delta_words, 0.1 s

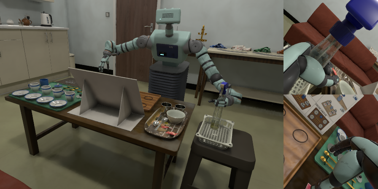R -269 326 1334, 0 100 0, -40 0 -92, 75, tips 13 -5 104, 17 83 105, 3 83 105. L 410 358 882, -100 1 2, 2 -5 100, 0, tips 6 -26 104, 17 -26 71, 6 -27 65. Base. Camera 497, 2 36 93, 100 -6 0

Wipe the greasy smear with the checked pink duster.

R right 0 tipaway 0 open 1t500500500i500500500m500500500 L right 0 tipaway 0t501498500i499501500m500500495 B500500500
